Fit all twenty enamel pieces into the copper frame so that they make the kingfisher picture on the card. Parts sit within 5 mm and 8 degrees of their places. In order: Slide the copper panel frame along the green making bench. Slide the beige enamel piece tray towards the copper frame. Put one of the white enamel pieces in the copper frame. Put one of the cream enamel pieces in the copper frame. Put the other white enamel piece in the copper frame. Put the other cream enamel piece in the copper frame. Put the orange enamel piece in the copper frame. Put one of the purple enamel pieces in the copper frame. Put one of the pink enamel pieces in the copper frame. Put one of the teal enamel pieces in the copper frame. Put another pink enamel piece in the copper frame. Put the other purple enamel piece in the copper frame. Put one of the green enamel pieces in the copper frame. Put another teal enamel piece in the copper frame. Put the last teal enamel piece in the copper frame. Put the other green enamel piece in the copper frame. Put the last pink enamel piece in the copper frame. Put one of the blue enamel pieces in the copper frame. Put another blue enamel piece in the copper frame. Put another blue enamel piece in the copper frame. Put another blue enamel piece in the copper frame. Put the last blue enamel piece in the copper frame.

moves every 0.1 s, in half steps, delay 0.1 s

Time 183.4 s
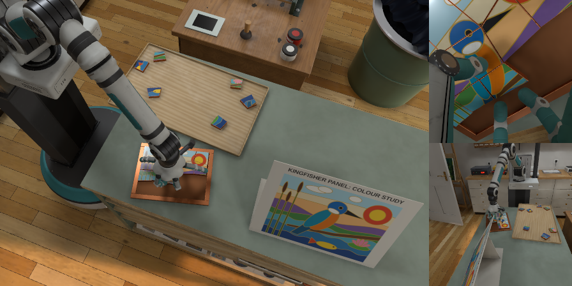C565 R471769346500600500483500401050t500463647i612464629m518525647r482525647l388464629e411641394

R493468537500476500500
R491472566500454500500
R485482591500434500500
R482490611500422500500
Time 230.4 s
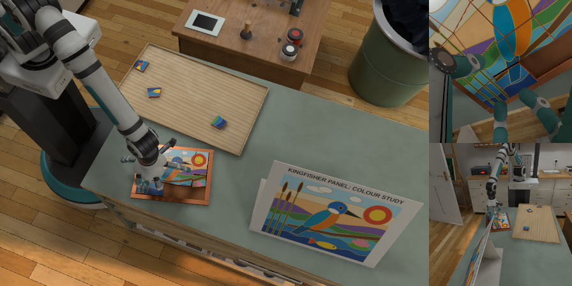C565 R456764346500600496485496401053t500459647i612464629m519526647r482524647l388464629e402632396

R476494613502506500500
R475498617502508500500
R475498617502508500500
R475498617502508500500
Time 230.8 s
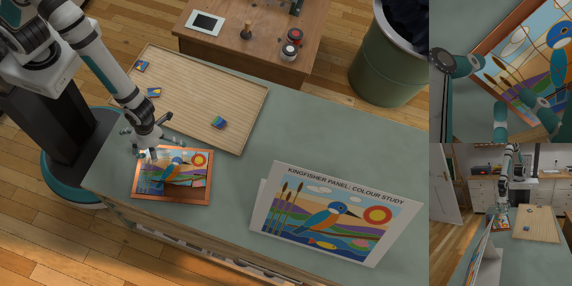C565 R450763374499600497479496402053t500459647i612464629m519526647r482524647l388464629e396622412

R475498615502508499500
R475498615504506499500
R475498615504506501500
R477500616502508500500
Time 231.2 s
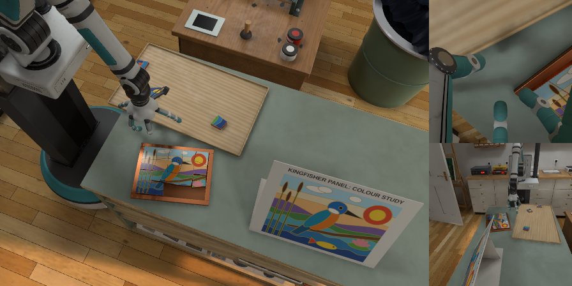C565 R445763400499600497473497404053t500459647i612464629m519526647r482524647l388464629e392616423

R475500615502508499500
R475498615504506499500
R475498615504506501500
R475498615502508500500
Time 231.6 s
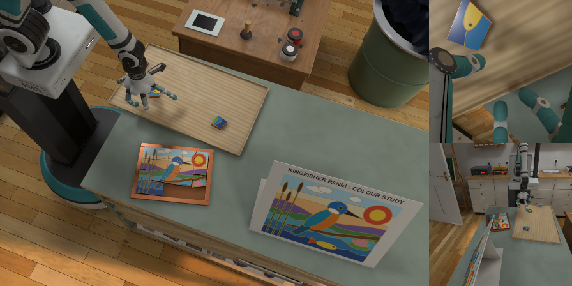C565 R440763423500600498469498405053t500459647i612464629m519526647r482524647l388464629e388614431

R477498616502508499500
R477500616504506499500
R476502613504506499500
R478506604504506501500
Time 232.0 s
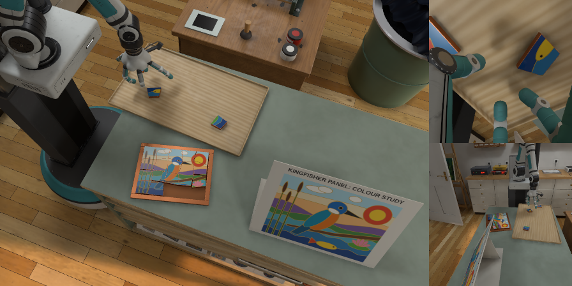C565 R435764452500600498463499407053t500459647i612464629m519526647r482524647l388464629e385613443

R481510590504506501500
R488512567
R494512542502502499500
R498508518502502500500
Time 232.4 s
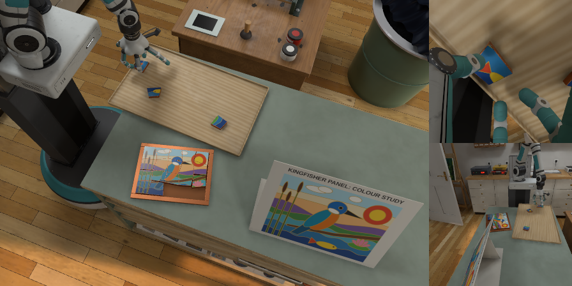C565 R432766466500600499460499408053t500459647i612464629m519526647r482524647l388464629e386614448

hold
R498498500
hold
R498502500
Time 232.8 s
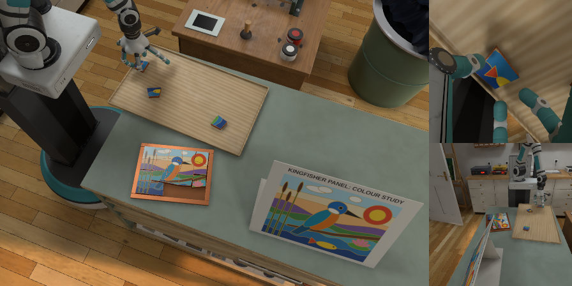C565 R432767468500600500460499408053t500459647i612464629m519526647r482524647l388464629e387614450

R499514498500502500500
R499524496500504498500
R499522496
R499516498
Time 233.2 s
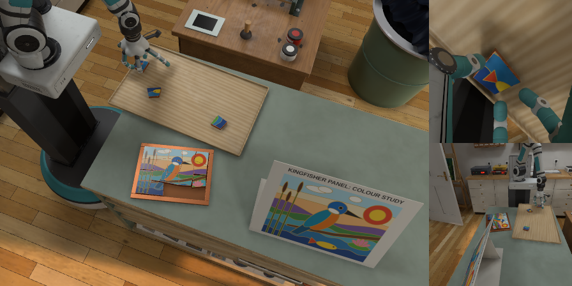C565 R432771467500600500458500409053t500459647i612464629m519526647r482524647l388464629e391616451

hold
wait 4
R499500498
hold
hold
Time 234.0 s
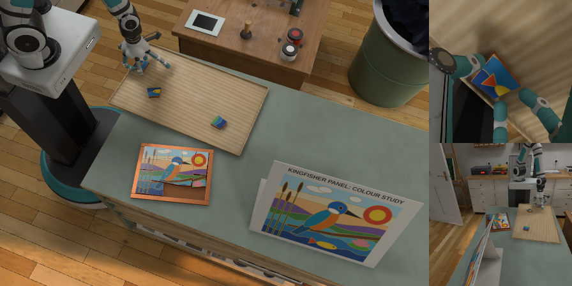C565 R432772467500600500458500409053t500459647i612464629m519526647r482524647l388464629e392616452

hold
Rt500512500m497495501r503495501
hold
Rt500513499m496494500r503495501
Rt500514498m495493499r504495500
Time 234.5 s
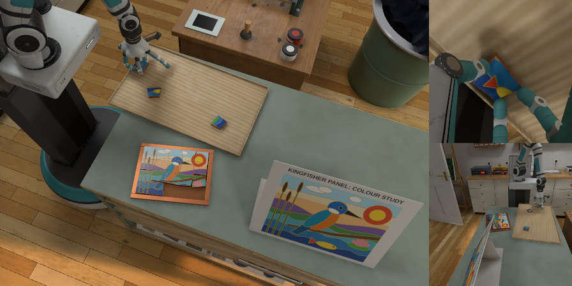C565 R432772467501600500458500409043t500467648i612464629m517524648r484522648l388464629e392616452

Rt500514497m495492498r505494499
Rt500515496m495490496r505494498
Rt500517494m495488495r505493498
Rt500518492m496487495
Rt500517491m498486495
hold
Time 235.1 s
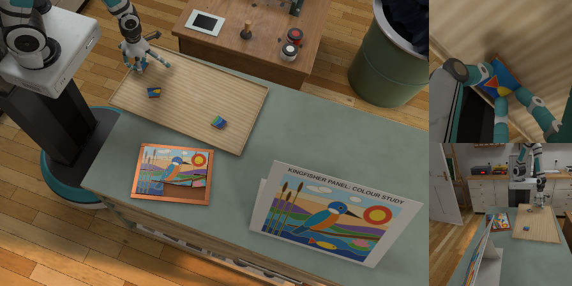C565 R432771467500600500458500409038t500472648i612464629m515524649r486521650l388464629e392616451

hold
hold
R499486498
R499472494
R503468480502494500500
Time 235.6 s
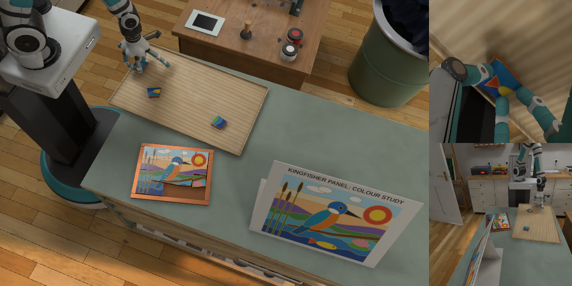C565 R432769467500600500458500409038t500473647i612464629m516524650r488522650l388464629e389615450

R509472463500486500500
R519480437500476500500
R527488412500466500500
R531494392500460500500
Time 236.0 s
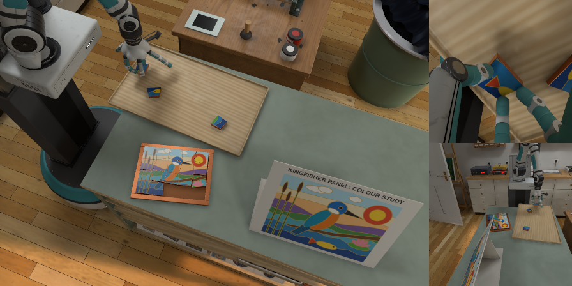C565 R436764454500600501475501403038t500473647i612464629m516524650r488522650l388464629e386613443

R536498383498456500500
R536498381498454500500
R536498381498454500500t500501499
R534498379498454500500t500501498
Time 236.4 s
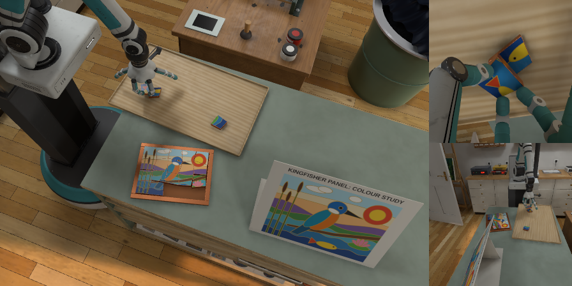C565 R443764431500600501505501400038t500473647i612464629m516524650r488522650l388464629e389614436

R534500379498454500500t500503497m497487495
R536500381498454500500t500502499m498495498
R536500381498454500500t500500501
R529500404498464500500t500499502
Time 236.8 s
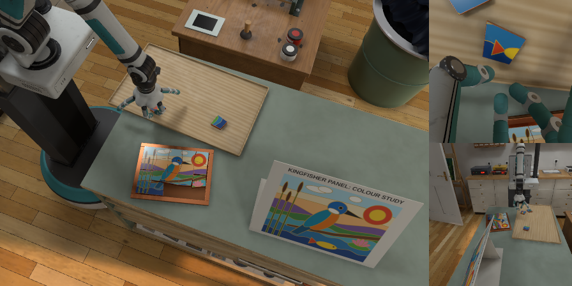C565 R451764405500600501539501408024t500475645i612464629m514511645r490514647l388464629e395617425

R513498452498482500500
hold
hold
hold
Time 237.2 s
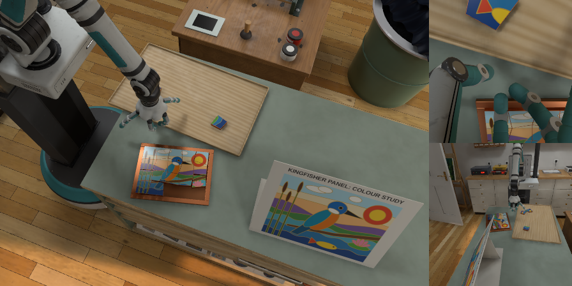C565 R453764396500600501550501413024t500474647i612464629m513511645r490514647l388464629e398620420

hold
R498496508500512500500
R496494518500528500500
R495494532500550500500
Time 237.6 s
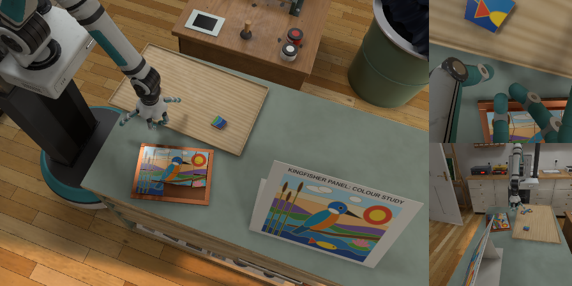C565 R453764398500600500541501409024t500474647i612464629m513511645r490514647l388464629e397619421

R496496544500568500500
R496500552500580500500
R496500554500586500500
R494504552500580500500
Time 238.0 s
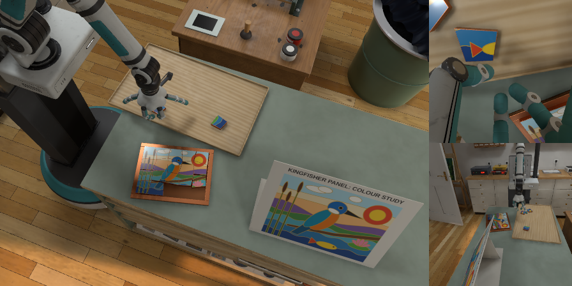C565 R453763409500600500484500401024t500474647i612464629m513511645r490514647l388464629e396618426

R493510546500572500500
R496514534500554498500
R497514522500536498500
R496506509500518500500
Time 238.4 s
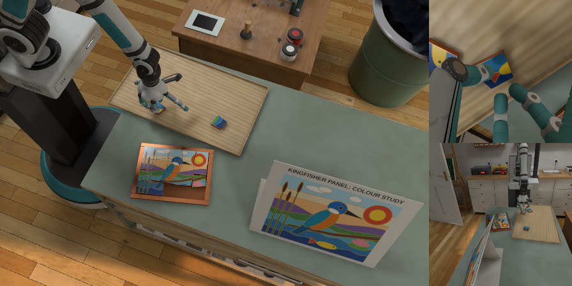C565 R452766417500600500445500417024t500474647i612464629m513511645r490514647l388464629e398618429

R498500501
hold
hold
Rt500491500m501509502r496504500
Rt500489500m501508501
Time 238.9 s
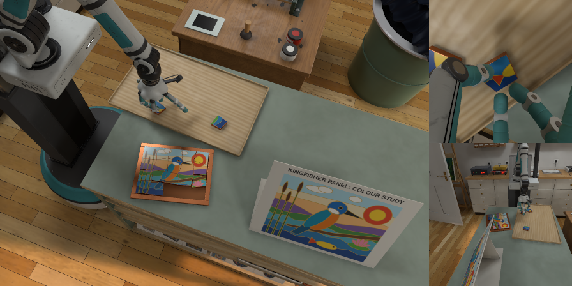C565 R452767417500600500443500418026t500472647i612464629m513513645r490515647l388464629e398619429

Rm501508501r496504500
Rm503506501r497505500
Rr497505500
Rr497505500
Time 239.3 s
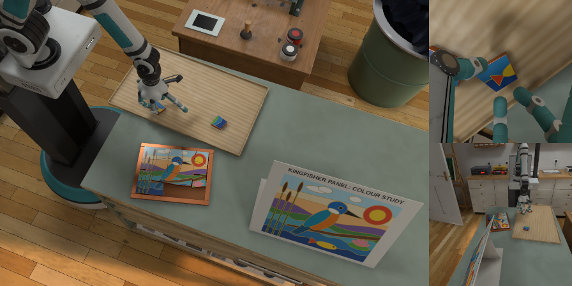C565 R452767417500600500443500418043t500463647i612464629m516522647r485520647l388464629e398619429

hold
hold
hold
R493506496500498498500
R489512493502494499500
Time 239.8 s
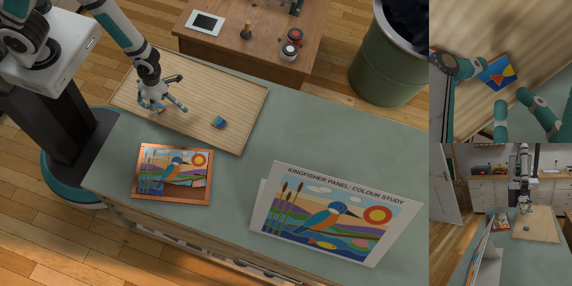C565 R452767417500600500443500418046t500463647i612464629m516523647r483523647l388464629e398619429

R491516494
R495516497
R498514500
R498510500
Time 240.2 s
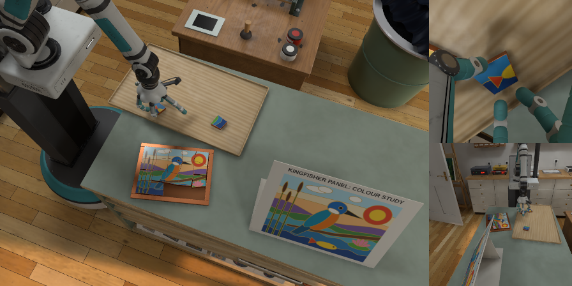C565 R451771416500600501445501416046t500463647i612464629m516523647r483523647l388464629e401620427

R496506499
hold
hold
hold
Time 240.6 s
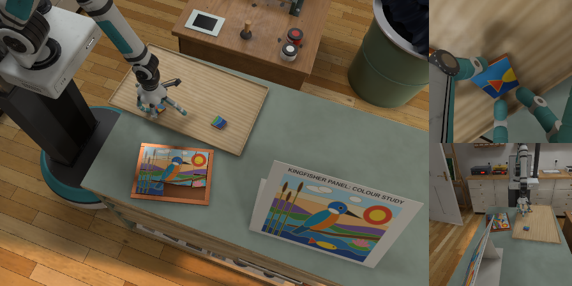C565 R451772416500600501445501416046t500463647i612464629m516523647r483523647l388464629e402621427

Rt500511500m496495500r504495500
hold
Rt500512500m496495500r504494500
Rt500512498m496494499r504494499
Rt500513497m496493498r504492498
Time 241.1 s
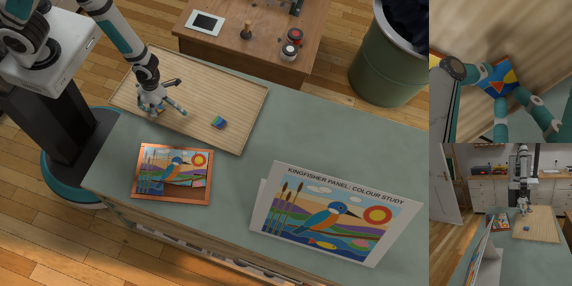C565 R451772416500600501445501416034t500473647i612464629m513520648r486520648l388464629e402621427

Rt500514496m496491497r504491497
Rt500515494m496489496r505488495
Rt500516492m496488495r504488495
Rt500514492m497487495r503487495
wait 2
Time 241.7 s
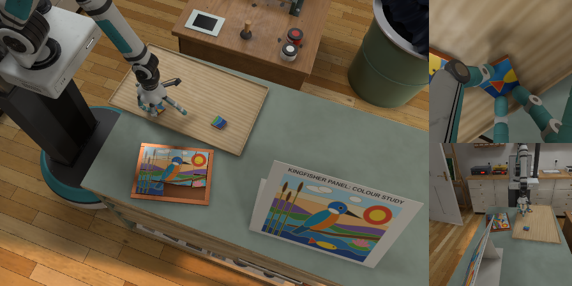C565 R451771416500600501445501417032t500474648i612464629m513519649r487519649l388464629e401621427

hold
R498486500
R499472496
R502468482500496500500
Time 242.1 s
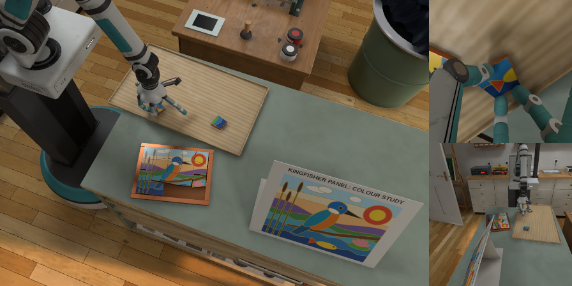C565 R451769416500600501445501416032t500473648i612464629m513519649r487519649l388464629e399619428

R505472462500494500500
R514480433500490500500
R520486406500484500500
R524492389500482500500
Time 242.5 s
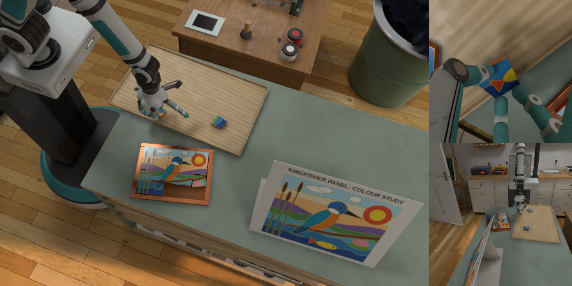C565 R455764402500600501452501412032t500473648i612464629m514519649r487519649l388464629e398619422

R524498380498480500500
R525498376498480500500
R527498377498480500500
R527498377498480500500
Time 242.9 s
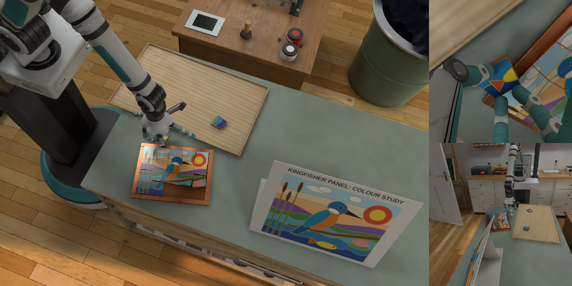C565 R461764375500600501466501406032t500473648i612464629m514519649r487519649l388464629e402625410

R526498379498480500500
R526500379498480500500
R524502380498480500500
R522504390498482500500
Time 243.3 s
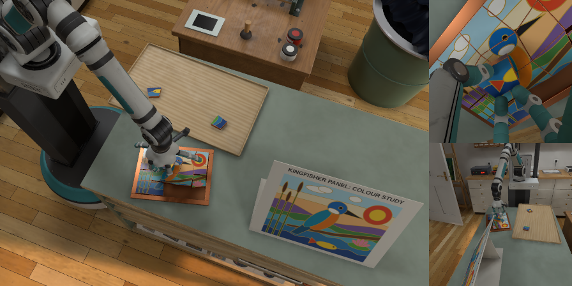C565 R466764352500600500479500402032t500473648i612464629m514519649r487519649l388464629e406632400

R520508406498484500500
R515510434498488500500
R508508459498494500500
R502502482
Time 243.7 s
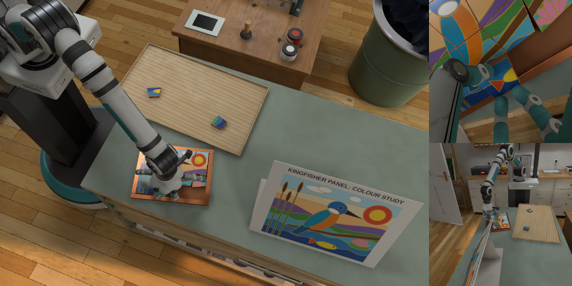C565 R470767332499600500490500400032t500473648i612464629m514519649r487519649l388464629e410644389

hold
R500498500
hold
R500500502
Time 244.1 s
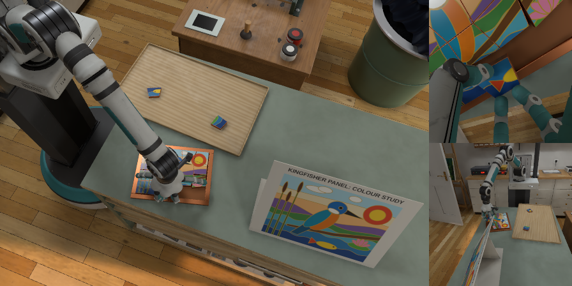C565 R470767331500600500490500400032t500473648i612464629m514519649r487519649l388464629e410645388

R499508504
R497514503500502500500
R494512507
R491506510500502498500
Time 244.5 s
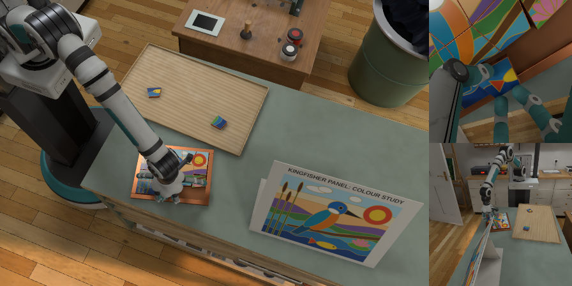C565 R470769332500600500489500401032t500473648i612464629m514519649r487519649l388464629e410646388

R492500508
R495500503500500500500
R498504501
R500506500
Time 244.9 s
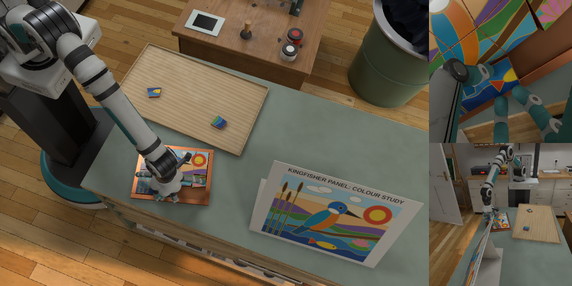C565 R469770333500600500489500401032t500473648i612464629m514519649r487519649l388464629e410645388

R499502498
R499500498
hold
hold
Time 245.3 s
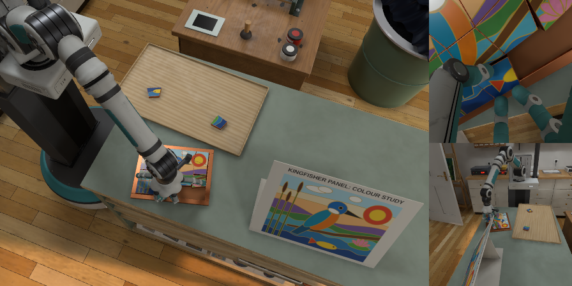C565 R469771333500600500489500401032t500473648i612464629m514519649r487519649l388464629e410646388

hold
hold
hold
R498496501
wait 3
Rt500490499m503505500r497505500
R498498501t500493498
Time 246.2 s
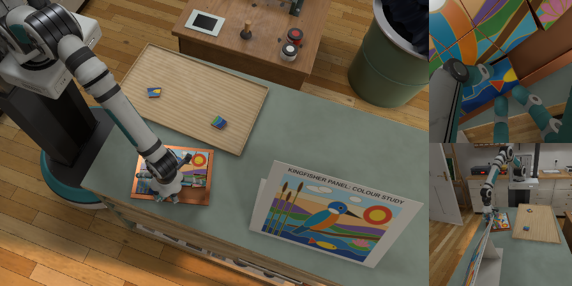C565 R469771333500600500489500401032t500473648i612464629m514519649r487519649l388464629e410646388

Rt500493498m503505500r497505500
Rt500495500m503505500r496504500
Rt500499501m503504499r496504499
Rt500501501m503504499r497503499
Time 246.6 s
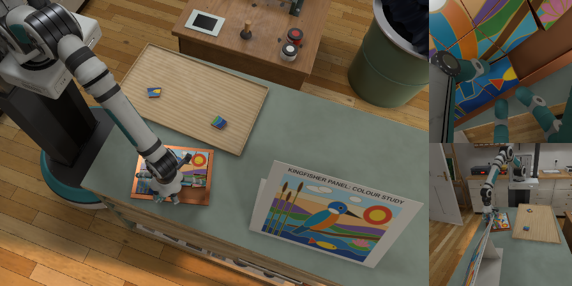C565 R469771333500600500489500401046t500465646i612464629m517524648r484524648l388464629e410646388

Rm503504499r498502499
Rt500502500
hold
hold
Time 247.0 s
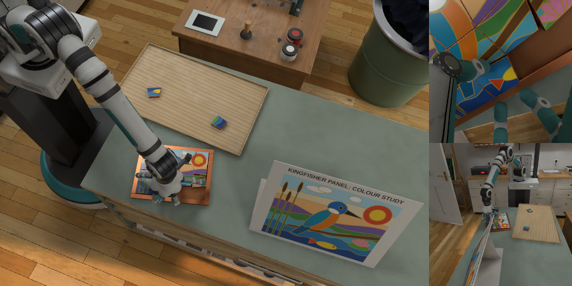C565 R469771333500600500489500401050t500467647i612464629m520528647r481526647l388464629e410646388

R500488502
R499478504500498500500
R494470515500488500500
R491468531500472500500
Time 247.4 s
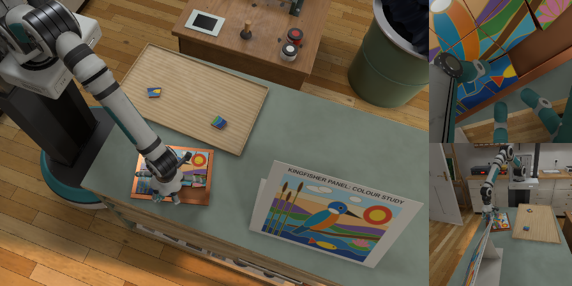C565 R469768334500600500491500400050t500467647i612464629m520528647r481526647l388464629e410644389

R487472555500450500500
R484482578500430500500
R481490592500416500500
R479494600500408500500
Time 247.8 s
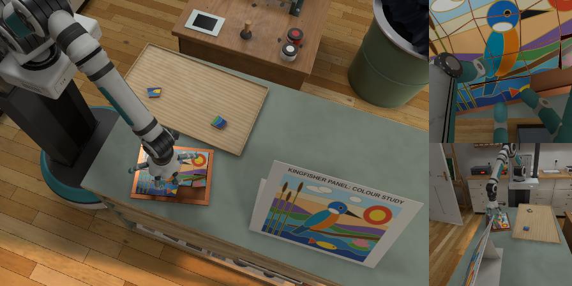C565 R466763347500600500534499406050t500467647i612464629m520528647r481526647l388464629e407636396

R476498601502406500500
R476498601502406500500
R479498600500406500500
R478498602500406500500
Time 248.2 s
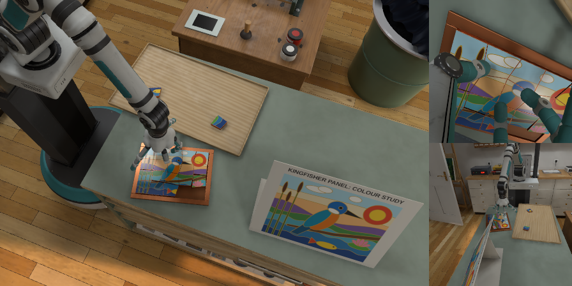C565 R461763372500600499592499460050t500467647i612464629m520528647r481526647l388464629e402626410

R476498601502406500500
R476498601502406500500
R477500599502406500500
R477500599500406500500
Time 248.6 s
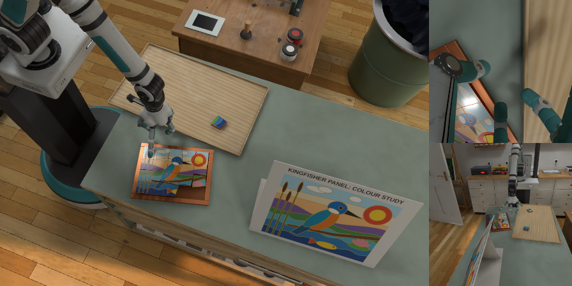C565 R457763395500600500595500531050t500467647i612464629m520528647r481526647l388464629e398620420

R477498599500406500500
R476498601502406500500
R476500601502406500500
R477502597502408500500
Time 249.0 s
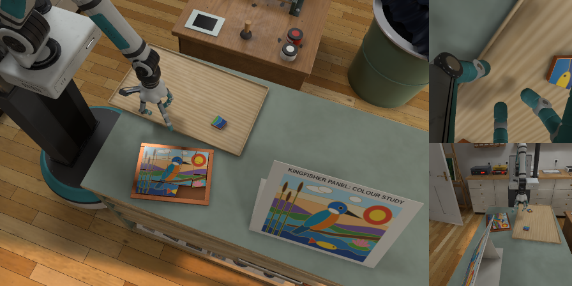C565 R452763418500600500550500586050t500467647i612464629m520528647r481526647l388464629e395617430

R480506588502416500500
R482510576502428500500
R485512554502448500500
R490512535502466500500
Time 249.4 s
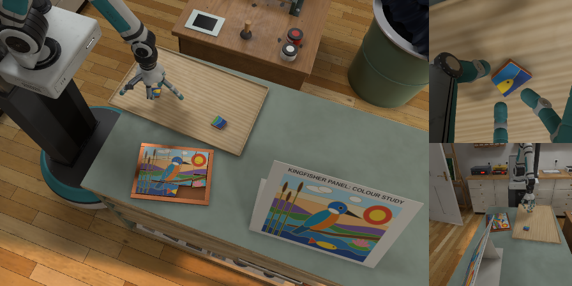C565 R449766435500600500498500600050t500467647i612464629m520528647r481526647l388464629e395616436

R494506515500484498500
R497500503500496498500
hold
hold
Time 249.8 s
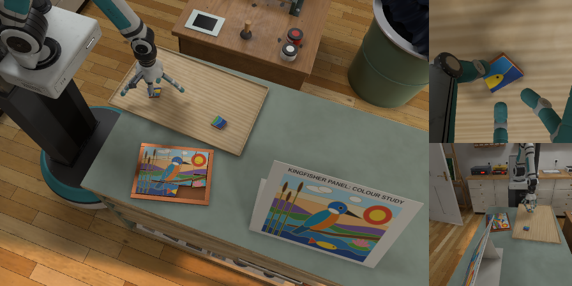C565 R448767437500600500490500600050t500467647i612464629m520528647r481526647l388464629e395617437

hold
hold
hold
R497500497
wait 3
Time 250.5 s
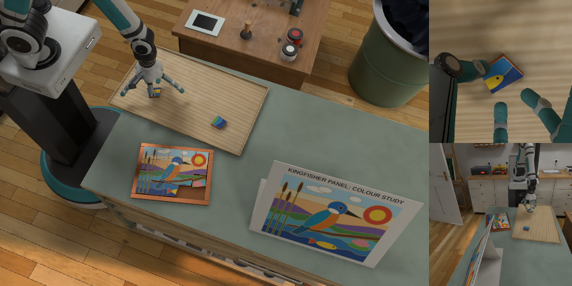C565 R448767437500600500491500600050t500467647i612464629m520528647r481526647l388464629e395617437

R499512498
R500526498
R500524498
R499514498
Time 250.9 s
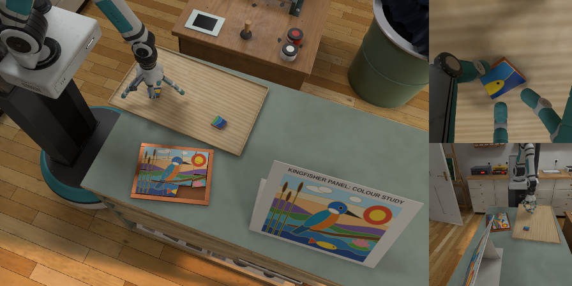C565 R448771436500600500491500600050t500467647i612464629m520528647r481526647l388464629e398618437

R496506499
hold
R498498500
hold
Rt500510500m496495500r504494500
Rt500509501
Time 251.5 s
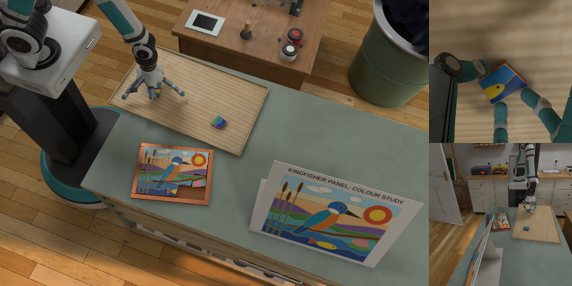C565 R448772436500600500491500600050t500468647i612464629m520528647r481526647l388464629e400619437

Rt500510501m496494500r504494500
Rt500510499m496495499r504494499
Rt500512498m496494499r505492498
Rt500514496m496492498r506490496
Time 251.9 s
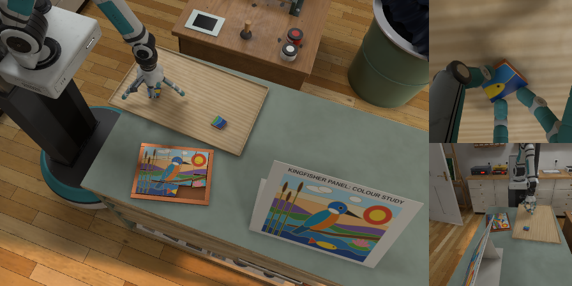C565 R448772436500600500491500600034t500479648i612464629m516523647r485522648l388464629e400619437

Rt500516494m496491498r506489495
Rt500516491m496489496r504489495
Rt500516490m496487495r503488495
Rt500513491m497486495r502487495
hold
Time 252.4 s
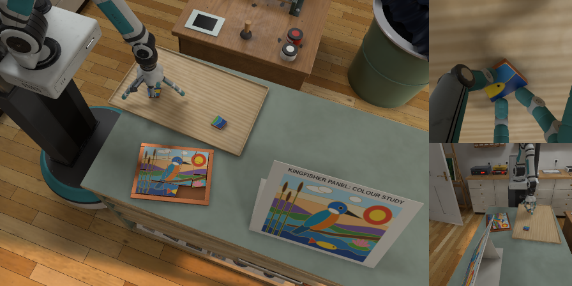C565 R448771436500600500491500600034t500480648i612464629m515523648r485522648l388464629e400619437

hold
hold
R497486497
R499470496500502500500
